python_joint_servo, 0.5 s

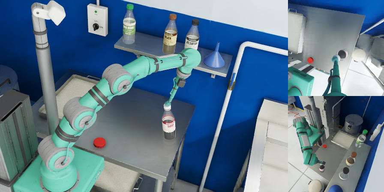R joints -55 36 11 52 -27 110 84, 377 541 234, -21 -5 -98, 88 42 -21, 40. Torso joints 582. Camera 664 -753 1365, -24 73 -64, 93 36 6
arm.servo_j([-0.966, 0.627, 0.190, 0.902, -0.472, 1.927, 1.466])
arm.gripper.move(0.040)
torso.move(0.582)

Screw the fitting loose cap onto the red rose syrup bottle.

arm.servo_j([-0.942, 0.664, 0.166, 0.891, -0.458, 2.056, 1.377])
